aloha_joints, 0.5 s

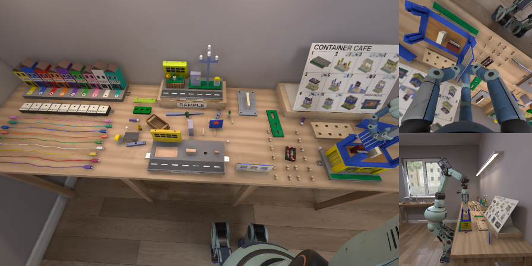R joints 43 14 97 7 60 -135, 351 -322 1006, 1 -3 -100, 2 100 -3, 1, tips 0 -11 147, 6 4 146, -6 4 146. Torso joints 214. Base. Camera 46 213 1448, 54 2 -84, 4 -100 0
[0.744, 0.249, 1.691, 0.126, 1.046, -2.349, 0.01, 0.000, -0.011, 0.147, 0.006, 0.004, 0.146, -0.006, 0.004, 0.146, 0.214, 0.000, 0.000, 0.000]

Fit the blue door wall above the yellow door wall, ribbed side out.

[0.783, 0.206, 1.796, 0.228, 0.916, -2.451, 0.00, 0.000, -0.001, 0.142, -0.005, -0.003, 0.139, 0.005, -0.003, 0.138, 0.214, 0.000, 0.000, 0.000]
